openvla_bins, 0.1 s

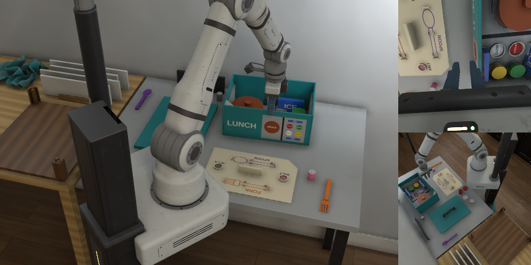R 247 -82 1736, 1 79 62, 22 -60 77, 18. Base. Camera 1177, -1 -79 -62

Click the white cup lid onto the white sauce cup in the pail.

128 128 128 128 128 128 42 109 128 128
